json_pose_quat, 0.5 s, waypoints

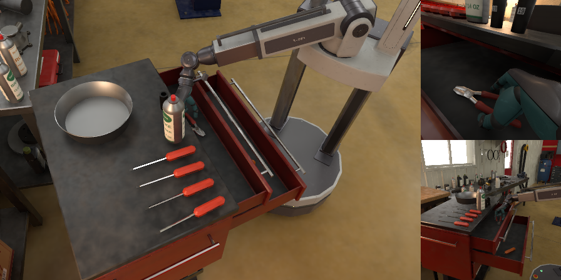R 553 -370 851, 11 49 -86, 97 -24 -1, 33, tips 15 11 122, 15 85 123, 7 34 79, -8 29 70, -18 31 62. Camera 1279 128 1902, -53 -28 -80, -54 84 6
{"arm": {"position": [0.553, -0.370, 0.851], "rotation": [0.164, -0.760, -0.596, -0.203], "gripper": 0.033, "thumb": [0.015, 0.011, 0.122], "index": [0.015, 0.085, 0.123], "middle": [0.007, 0.034, 0.079], "ring": [-0.008, 0.029, 0.070], "little": [-0.018, 0.031, 0.062]}}

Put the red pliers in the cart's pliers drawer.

{"arm": {"position": [0.536, -0.364, 0.920], "rotation": [0.150, -0.763, -0.596, -0.200], "gripper": 0.031, "thumb": [0.015, 0.013, 0.122], "index": [0.015, 0.082, 0.123], "middle": [0.006, 0.036, 0.086], "ring": [-0.009, 0.032, 0.078], "little": [-0.017, 0.032, 0.069]}}
